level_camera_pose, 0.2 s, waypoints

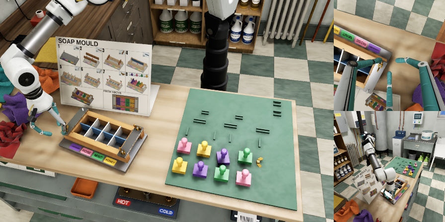R -479 833 628, 0 100 0, -88 0 47, 46, tips 0 -32 200, 25 14 200, -24 15 200. Base. Camera 914, -5 76 64, 100 6 0
R380708407500600500412500547046t500500500i500500500m500500500 B500500500

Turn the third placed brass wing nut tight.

R383708408500600500412500547045t500503499
